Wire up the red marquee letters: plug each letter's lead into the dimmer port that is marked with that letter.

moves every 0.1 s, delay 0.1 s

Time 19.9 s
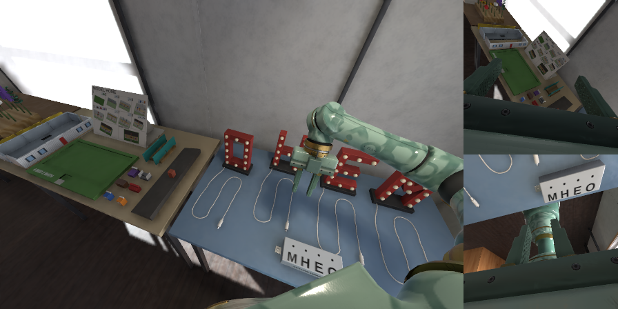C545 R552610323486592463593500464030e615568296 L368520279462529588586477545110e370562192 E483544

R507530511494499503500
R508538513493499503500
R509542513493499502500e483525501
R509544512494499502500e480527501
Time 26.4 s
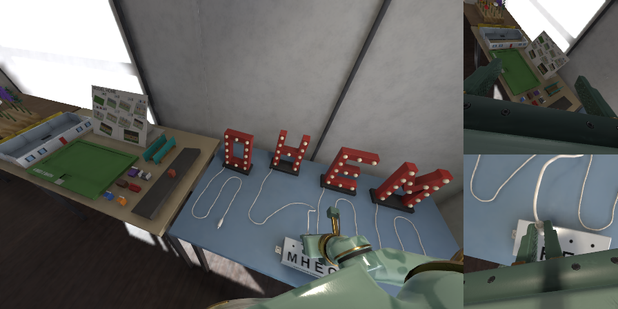C545 R562647303497586552600500506011e628575251 L368520279462529588586477545110e370561192 E483544

R503499492518494501500
R503500494518494502500
R502503495516494503500
R500509496511495502500
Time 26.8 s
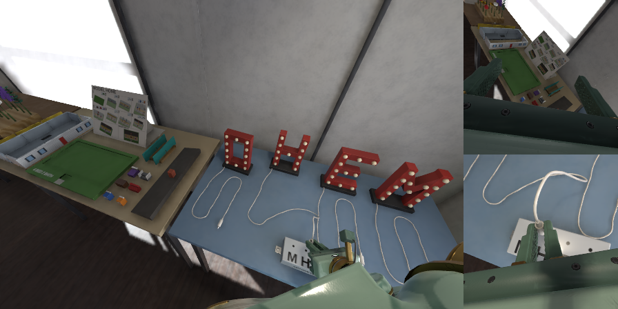C545 R564647299489569571599500515011e630571242 L368520279462529588586477545110e370561192 E483544

R500513498
R500509501502499500500
R500503501
hold
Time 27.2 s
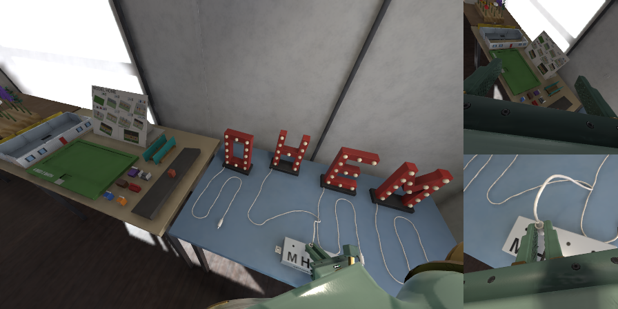C545 R564651298484562577598500520011e628574238 L368520279462529588586477545110e370561192 E483544

hold
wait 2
R501502500
R501504500
R501505500
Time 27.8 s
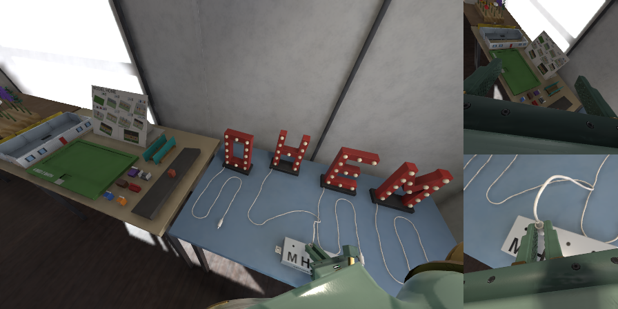C545 R564652298484562577598500520011e628574238 L368520279462529588586477545110e370561192 E483544

R501505500
R501505500
R501505500e499502503
R501505500
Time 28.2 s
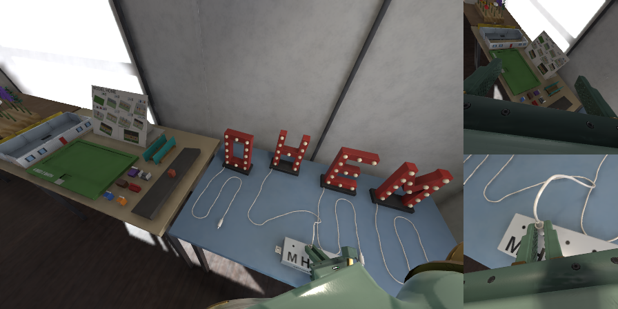C545 R564654298484562577598500520011e627575237 L368520279462529588586477545110e370561192 E483544

R500505500
R500506500
R500505500
R500505500
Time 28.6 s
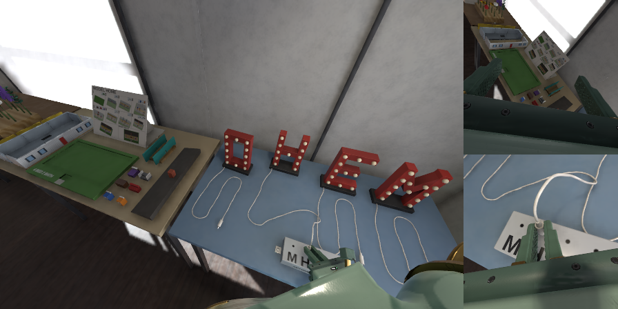C545 R565656298484561578598500520011e626577237 L368520279462529588586477545110e370562192 E483544

R501506500
R501507500
R501509500
R501511499
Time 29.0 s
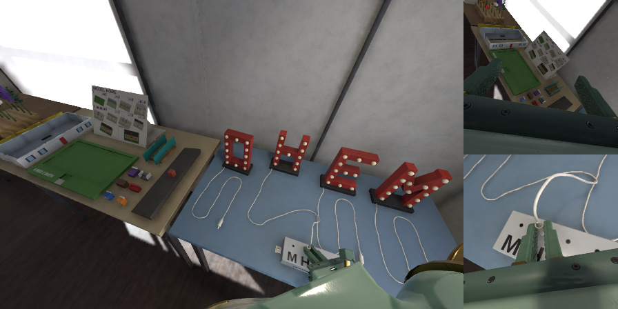C545 R565657299484560578598500520011e626578237 L368520279462529588586477545110e370562193 E483544

hold
hold
R501507499
hold
hold
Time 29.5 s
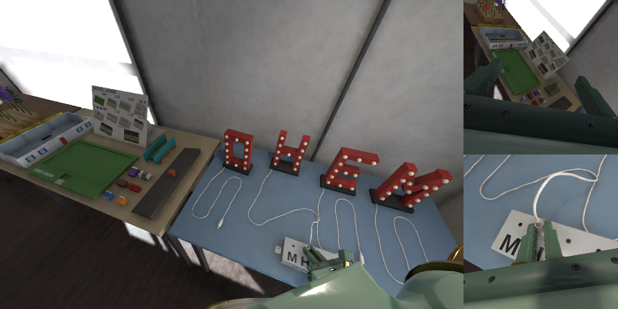C545 R565658299484560579598499520011e625579237 L368520279462529588586477545110e370562193 E483544

R501504499
R501500499
R501499499
hold
hold
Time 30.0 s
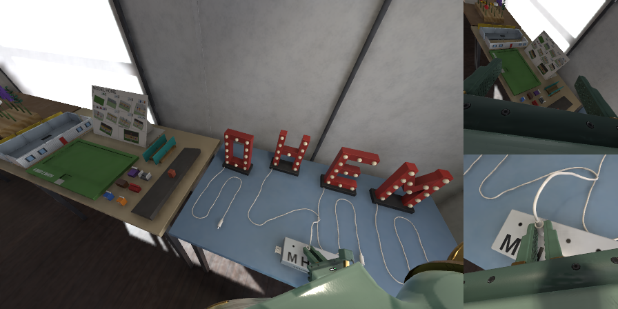C545 R564658298484561577598500520011e626578236 L368520279462529588586477545110e370562192 E483544

R500499499500500500519
hold
hold
hold
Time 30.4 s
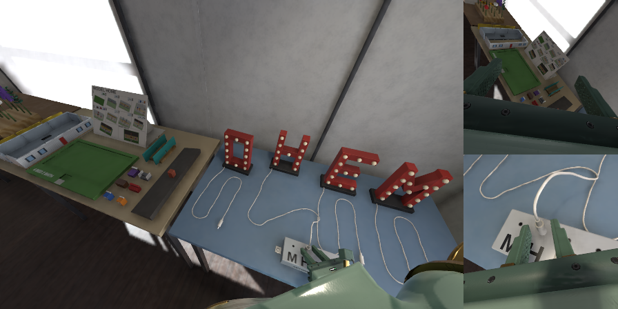C545 R564658298484561577598500520030e626578237 L368520279462529588586477545110e370562192 E483544

Re502499506
Re504498519
Re505497528
Re504497530
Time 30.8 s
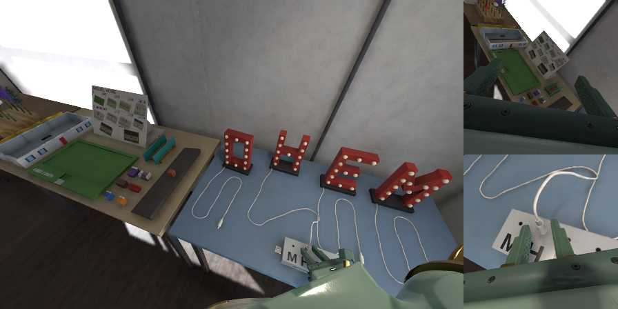C545 R564658298484561577598500520030e626578241 L368520279462529588586477545110e370562192 E483544

Re503498529
Re501498528
R500500499499500500500e500498525
R501500500e499498523
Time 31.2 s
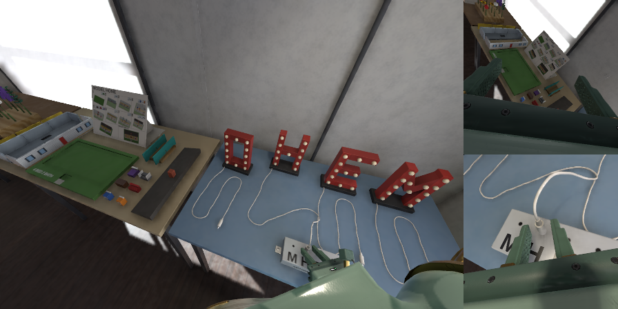C545 R564658298484561578598500520030e628576253 L368520279462529588586477545110e370561192 E483544

Re498498523
Re497499521
R500500499e496500519
R500500499e496499520
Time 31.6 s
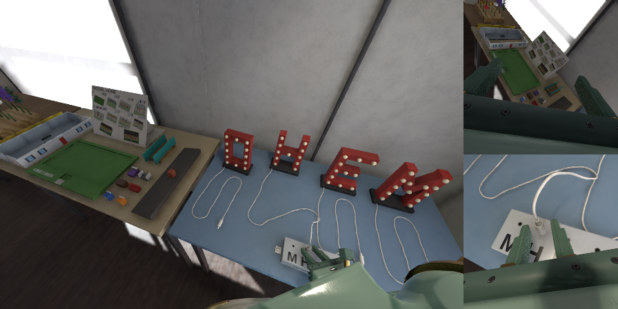C545 R565658299484561577598500520030e627576263 L368520279462529588586477545110e370561192 E483544

R501497497500500499500e497499513
R502494492
R501486492
R501476496
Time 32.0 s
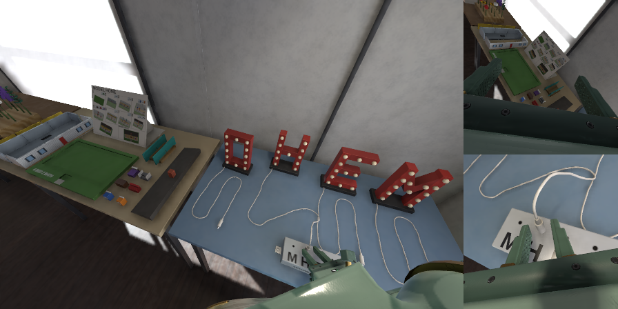C545 R565657297485562577598499520030e626575268 L368520279462529588586477545110e370561192 E483544

R506472500498501500500
R514474502496502499500
R519482504492503499500
R522493504487504498500
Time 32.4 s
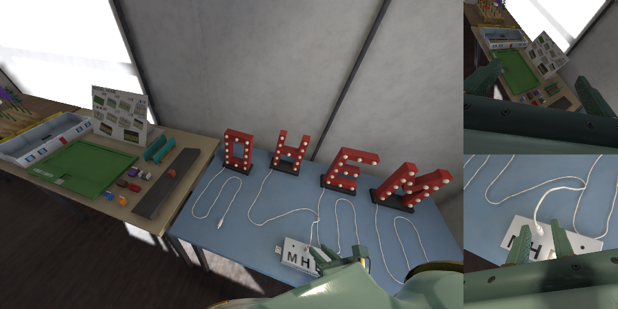C545 R568646296486564575598499519030e630565270 L368520279462529588586477545110e370561192 E483544

R524499503484505497500
R526500503483506498500
R526500503483506498500
R526500503484506498500
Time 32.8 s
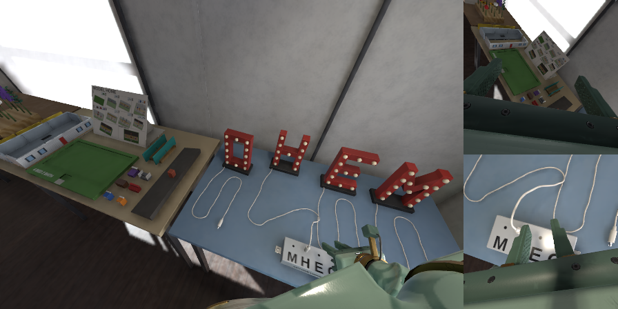C545 R579644298494580560599500511030e632548274 L368520279462529588586477545110e370561192 E483544

R526501502483506499500
R527501503483506499500
R527500503483505500500
R526500502483505500500
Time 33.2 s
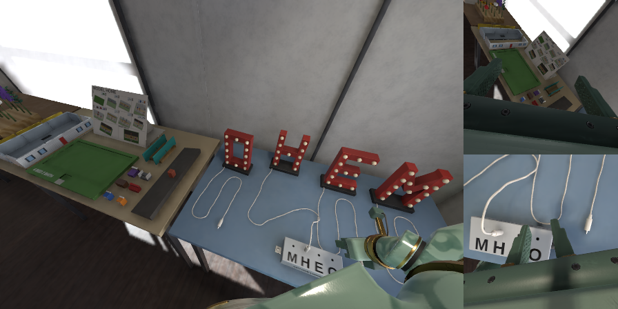C545 R590644299500592538600499502030e632534275 L368520279462529588586477545110e370561192 E483544

R526500502483506500500
R527500502483506501500
R527499502483506501500e491484514
R526499502483506501500e488488520
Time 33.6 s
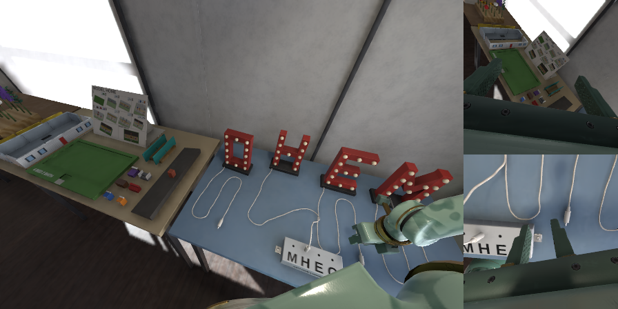C545 R602644301501599513600499494030e629524279 L368520279462529588586477545110e370561192 E483544

R524500503483506502500e488493521
R521501503484505502500e496503510
R517502502485505502500
R513504500484506503500
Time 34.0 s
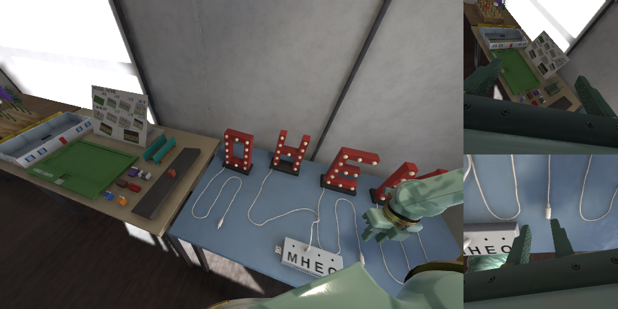C545 R613644302500599489599499485030e625522285 L368520279462529588586477545110e370561192 E483544

R509508499483506504500
R505511500483506505500
R503514500484506504500
R504516499484506503500e505577470
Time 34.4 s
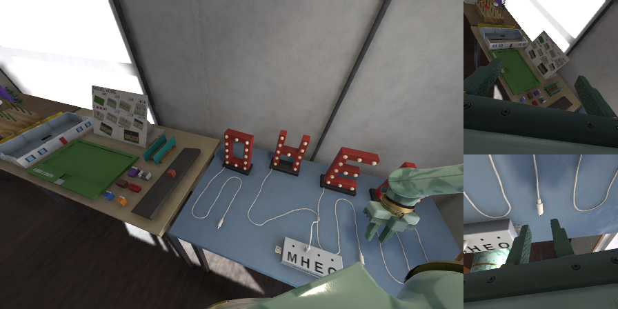C545 R617648303492593465597500477030e629537282 L368520279462529588586477545110e370562192 E483544

R503519498487505503500e495574478
R498522499492502502500
R498518499496500500500
R499508500
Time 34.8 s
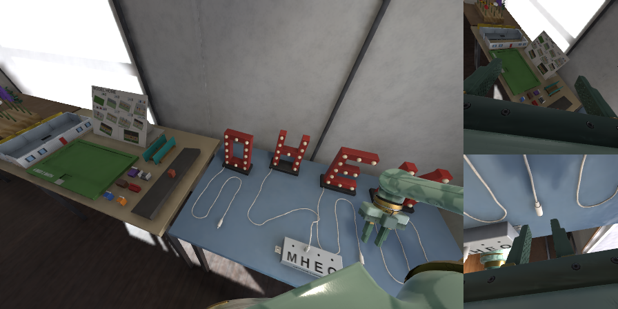C545 R617656302483584449595500469030e628565273 L368520279462529588586477545110e370561192 E483544

R500502500
R501500500500500500500
hold
hold
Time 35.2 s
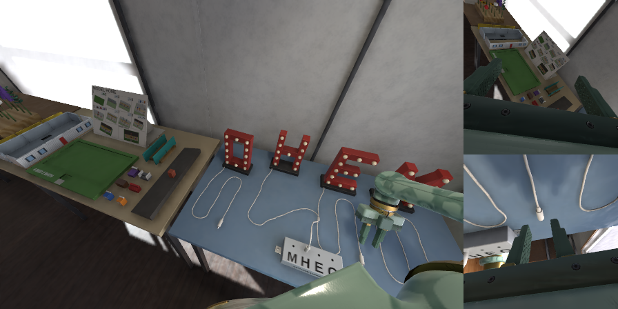C545 R617658302484584448595500470030e627569273 L368520279462529588586477545110e370561192 E483544

R498504495500501500500
R496509490500502500500
R495512488500503500500
R495515487500504500500
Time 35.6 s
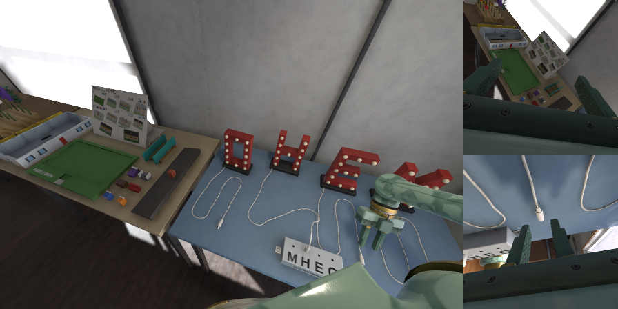C545 R617660300483584448595500468030e627569272 L368520279462529588586477545110e370561192 E483544

R495517488
R496517489
R498514493
R498511496
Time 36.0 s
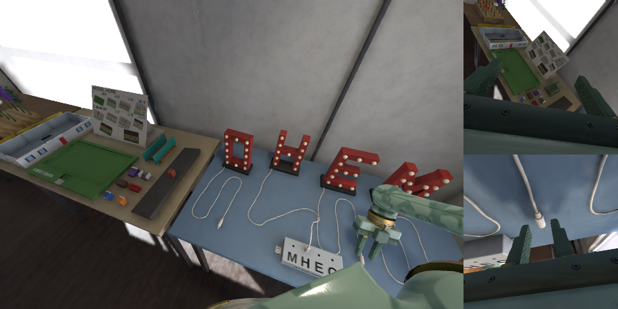C545 R615667295481584449594500465030e627573269 L368520279462529588586477545110e370561192 E483544

R499507498
R500505499
hold
hold
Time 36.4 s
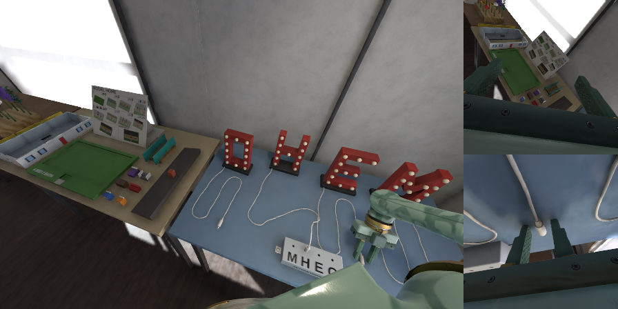C545 R614671294481584449594500465030e625576269 L368520279462529588586477545110e370561192 E483544

hold
R500501500501500499470
hold
hold
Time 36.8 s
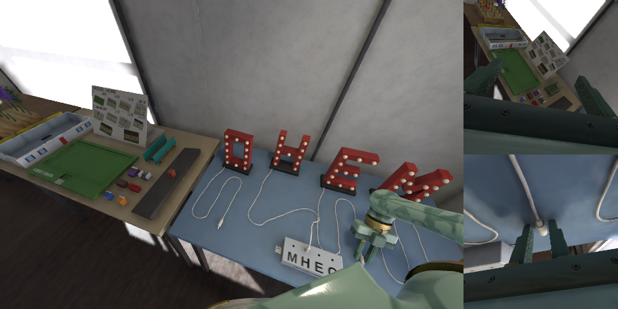C545 R614671294481584449594500465012e626576269 L368520279462529588586477545110e370561192 E483544

hold
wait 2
R501489500
R502477500501500499500
R501471500506498498500
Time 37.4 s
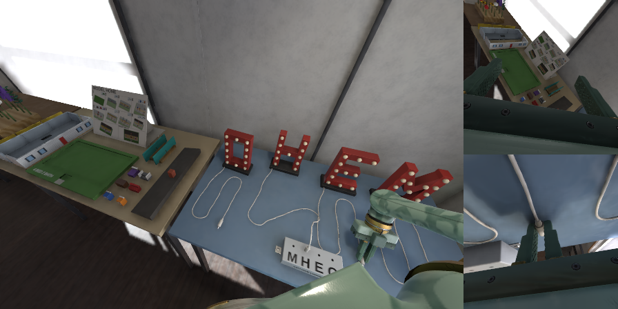C545 R614669294482584449594499465011e627573268 L368520279462529588586477545110e370561192 E483544

R499470499510497497500
R496470500511495497500e501419538
R495473500512495497500e486419551
R498473500514495496500e479429541
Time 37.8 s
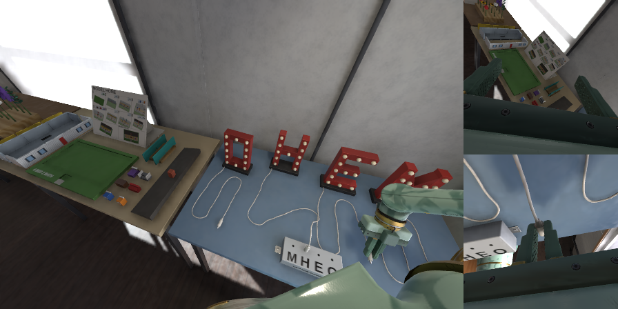C545 R614657294488591460595499470011e631547277 L368520279462529588586477545110e370561193 E483544

R501474499516494496500e479444526
R503477498517494495500
R502483499515495496500e470467530
R497489498510497499500e485482512
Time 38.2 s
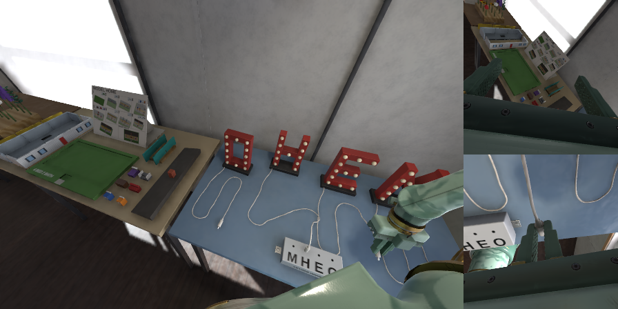C545 R614646294498598482598498478011e621521291 L368520279462529588586477545110e370562192 E483544

R496492499508497500500e511492479
R498494499510496499500e525498459
R500496498513495498500e526503454
R499498499516494497500e523506455
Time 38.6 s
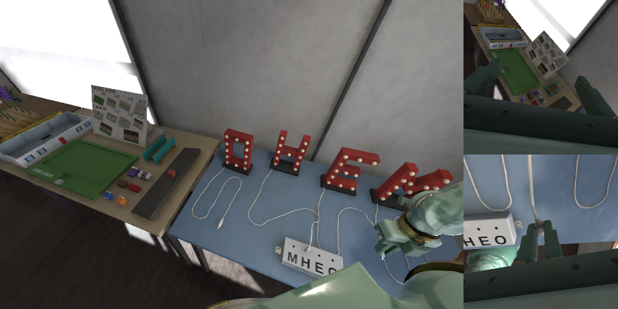C545 R613642293500600497599500483011e622515286 L368520279462529588586477545110e370561192 E483544

R497498501517494498500
R496497501518494498500
R495497499518493499500
R492497498519493499500e509512470
